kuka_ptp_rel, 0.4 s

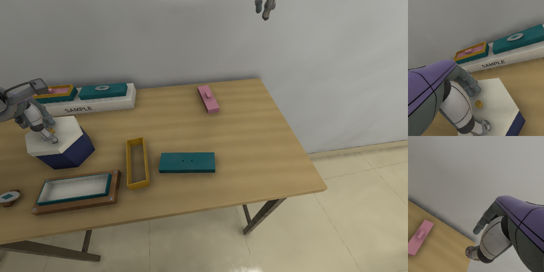R joints 133 46 -81 86 -105 82 -140, 618 -222 1153, 1 0 -100, 100 0 1, 15, tips 15 26 124, 15 67 125, 6 44 74, -10 40 66. L joints 112 71 -89 120 48 -80 83, 514 323 954, 3 0 -100, -87 -50 -3, 52, tips 15 -9 123, 24 -76 125, 7 -77 126, -10 -40 65. Torso joints 410. Base. Camera 168 -12 1284, 62 -10 -78, -16 -99 0

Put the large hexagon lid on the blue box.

R: PTP_REL {A1 0.01, A2 0.04, A3 0.01, A4 0.07, A5 0.00, A6 0.01, A7 0.02}
L: PTP_REL {A1 0.56, A2 0.09, A3 0.56, A4 0.18, A5 0.77, A6 -0.70, A7 -0.51}
L: GRIP(53.8)
L: SET_thumb({thumb_x 0.1, thumb_y -7.6, thumb_z 1.9})
